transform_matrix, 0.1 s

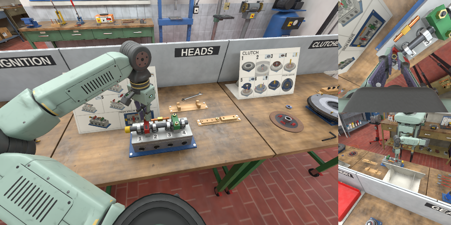R 628 17 157, 0 1 -100, -71 -70 0, 11. Base. Head -10 44. Camera 237 -14 544, 71 -12 -69, -17 -98 0
matrix: 0.701 -0.713 0.001 0.628 -0.713 -0.701 0.006 0.017 -0.004 -0.005 -1.000 0.157; gripper: 0.011
base: 0.000 0.000 0.000
head: -0.174 0.768

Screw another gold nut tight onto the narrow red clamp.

matrix: 0.839 -0.545 -0.001 0.629 -0.545 -0.839 0.006 0.015 -0.004 -0.005 -1.000 0.157; gripper: 0.022
head: -0.172 0.767
